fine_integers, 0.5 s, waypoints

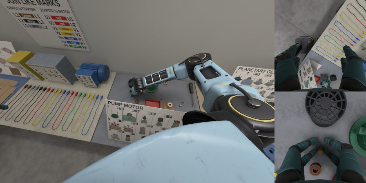R 492 -200 23, 34 -3 -94, -10 -100 0, 18, tips 18 -17 131, 19 17 131, -19 17 131, -19 -18 131. L 399 383 354, 0 0 -100, 100 0 0, 112, tips 19 66 131, 19 -66 131, -19 -66 131, -19 66 131. Base. Head -26 57. Camera 116 -29 686, 48 -24 -84, -43 -90 0
49172,-19971,2288,30735,-1480,5408,1809,1828,-1681,13127,1857,1748,13122,-1857,1732,13114,-1857,-1759,13098,39864,38347,35366,-22191,-22206,23,11170,1856,6610,13104,1857,-6610,13103,-1857,-6610,13103,-1857,6614,13101,0,0,0,-4496,9997

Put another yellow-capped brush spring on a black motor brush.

49193,-19978,2288,30733,-1482,5405,10,1827,-644,13129,1857,843,13123,-1857,984,13113,-1857,-1173,13104,39859,38351,35365,-22191,-22206,25,11170,1856,6610,13104,1857,-6610,13103,-1857,-6610,13103,-1857,6614,13101,-8,-1,-1,-4473,9997
